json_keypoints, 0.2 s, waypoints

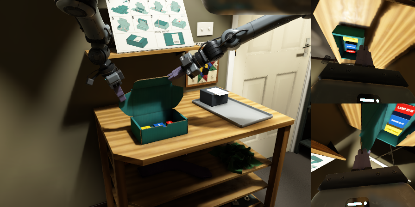R 597 -57 1039, 45 70 -55, -77 0 -64, 2. L 626 162 969, 1 -35 -94, 100 0 1, 2. Base. Camera -293 367 1308, 87 -34 -37, -37 -93 -3
{"right": {"points": [542.4, -141.2, 1104.7, 604.9, -56.6, 1045.9, 588.2, -56.7, 1032.0]}, "left": {"points": [625.2, 204.5, 1081.0, 636.8, 162.3, 968.8, 615.1, 162.4, 968.6]}, "base": [0.0, 0.0, 0.000]}

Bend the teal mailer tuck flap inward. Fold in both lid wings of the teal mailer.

{"right": {"points": [516.4, -141.6, 1075.3, 592.5, -56.7, 1036.5, 581.3, -56.7, 1019.8]}, "left": {"points": [624.9, 205.7, 1081.0, 634.9, 162.7, 968.9, 614.8, 162.9, 968.9]}, "base": [0.1, 0.0, 0.000]}
